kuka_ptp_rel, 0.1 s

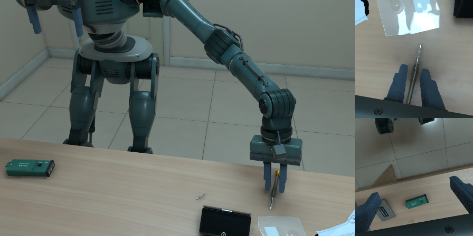R joints 114 13 -84 100 -65 97 -91, 352 15 310, 0 0 -100, 0 100 0, 110. L joints 56 48 -29 36 49 -74 -38, 559 613 35, 25 13 -96, -22 -96 -18, 22. Torso joints 324. Camera 1139 471 631, -80 -13 -58, -17 99 0

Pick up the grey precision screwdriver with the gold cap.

R: PTP_REL {A1 0.00, A2 0.07, A3 0.01, A4 0.06, A5 0.00, A6 -0.01, A7 0.01}
L: PTP_REL {A1 0.12, A2 -0.20, A3 -0.04, A4 -0.42, A5 -0.08, A6 0.24, A7 -0.16}
